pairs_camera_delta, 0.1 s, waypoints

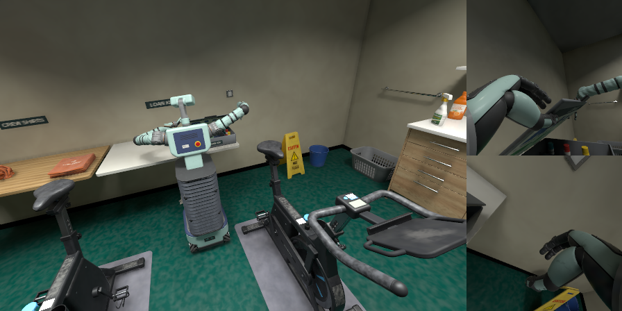R 86 -417 2152, 9 82 56, 4 -57 82, 44, tips 13 11 105, 18 67 105, 3 67 105. L -436 -337 1893, 97 17 17, -14 97 -21, 21, tips 13 -23 105, 18 -56 106, 3 -56 105. Base. Camera 822, -8 -89 -46

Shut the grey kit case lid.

R: position x=-1 y=+0 z=+0 rotation rx=+0.1 ry=+0.1 rz=-0.1 grip=+1 thumb thumb_x=+0 thumb_y=-1 thumb_z=+0 index index_x=+0 index_y=+0 index_z=+0 middle middle_x=+0 middle_y=+0 middle_z=+0 | L: position x=+0 y=+2 z=+0 rotation rx=+0.0 ry=+0.1 rz=+0.3 grip=-2 thumb thumb_x=+0 thumb_y=-2 thumb_z=+0 index index_x=+0 index_y=+1 index_z=+0 middle middle_x=+0 middle_y=+0 middle_z=+0 | base forward=+0 left=+0 turn_left=+0.0
